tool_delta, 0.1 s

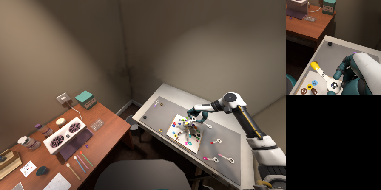R 320 549 309, -27 90 -34, -79 0 61, 13, tips 18 27 107, 17 65 108, 7 44 68, -10 41 60, -22 40 54. Base. Camera 1516, 0 71 70, 100 0 0

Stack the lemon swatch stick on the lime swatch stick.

R495500511500500500497t500502499i500497499m500500500r500500500l500500500 B500500500
